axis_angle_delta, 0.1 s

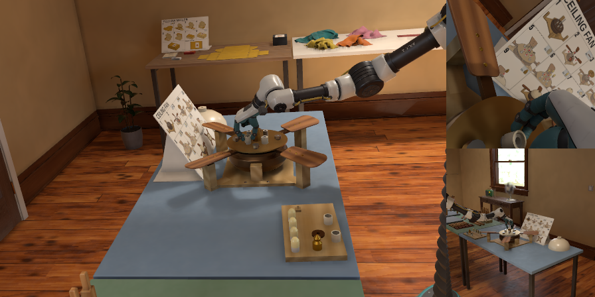R 424 -727 903, -21 -16 -97, 61 -79 0, 18, tips 15 31 124, 24 64 125, 6 63 125, -10 42 56, -22 42 51. Base. Camera 1436 524 1524, -54 -75 -38, -79 61 -9

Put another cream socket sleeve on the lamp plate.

position: 0.0 0.0 -0.6; gripper: 0.3; thumb: 0.2 1.1 -0.3; index: -0.1 -0.6 -0.2; middle: 0.0 -0.5 -0.2; ring: -0.1 0.0 0.0; little: 0.0 0.0 0.0
base: 0.0 0.0 0.0
